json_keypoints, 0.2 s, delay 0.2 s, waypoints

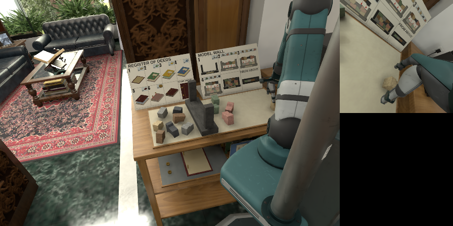R 374 -408 111, -13 -5 -99, 73 -68 -7, 88, tips 15 -6 124, 23 95 127, 7 99 125. Base. Camera -159 495 733, 72 -37 -59, -52 -85 -11
{"arm": {"points": [390.3, -402.3, 229.7, 334.7, -371.1, 114.5, 413.7, -444.4, 107.2], "thumb": [15.2, -6.0, 124.3], "index": [23.4, 94.7, 127.4], "middle": [6.6, 99.4, 125.4]}, "base": [0.0, 0.0, 0.000]}

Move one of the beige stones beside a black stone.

{"arm": {"points": [382.7, -406.2, 208.9, 312.4, -423.6, 98.8, 409.1, -473.9, 98.9], "thumb": [14.3, -6.4, 124.3], "index": [23.7, 99.4, 125.4], "middle": [6.6, 100.0, 125.3]}, "base": [0.9, 0.0, 0.000]}
